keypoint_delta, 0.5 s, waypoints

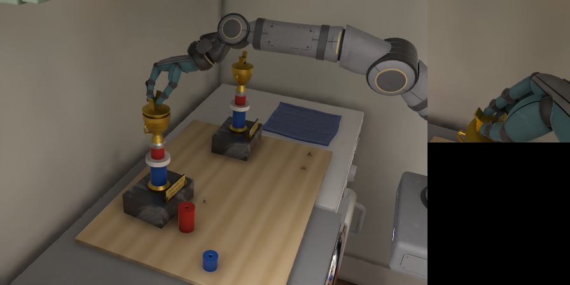R -108 405 847, -36 81 -47, -84 -6 55, 7, tips 14 28 105, 21 47 106, 6 48 105. Base. Camera 702, 2 52 86, 100 -4 0

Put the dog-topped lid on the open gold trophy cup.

R500508500495499504506499496t502519493i497489496m499493497 B500500500
